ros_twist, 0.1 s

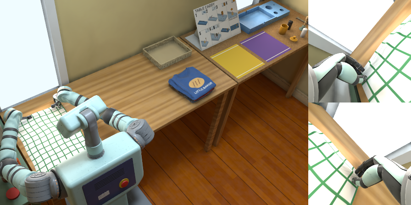R 710 -86 13, 3 2 -100, 100 0 3, 11, tips 13 27 104, 18 51 105, 3 51 105. L 706 175 13, 2 4 -100, -100 -1 -2, 8, tips 12 -27 104, 18 -49 105, 3 -47 106. Base. Camera -639 309 1491, 52 -44 -73, -59 -80 6

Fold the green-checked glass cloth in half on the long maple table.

right_twist: {linear: {x: -0.012, y: -0.001, z: -0.001}, angular: {x: 0.00, y: 0.00, z: 0.00}}
right_gripper: {position: 0.005}
right_thumb: {thumb_x: 0.001, thumb_y: 0.012, thumb_z: -0.001}
right_index: {index_x: 0.000, index_y: -0.017, index_z: 0.000}
right_middle: {middle_x: 0.000, middle_y: -0.019, middle_z: 0.000}
left_twist: {linear: {x: -0.012, y: -0.001, z: 0.000}, angular: {x: 0.00, y: 0.00, z: 0.00}}
left_gripper: {position: 0.000}
left_thumb: {thumb_x: -0.001, thumb_y: -0.012, thumb_z: 0.000}
left_index: {index_x: 0.000, index_y: 0.015, index_z: 0.001}
left_middle: {middle_x: 0.000, middle_y: 0.018, middle_z: -0.004}
cmd_vel: {linear: {x: 0.000, y: 0.000}, angular: {z: 0.00}}
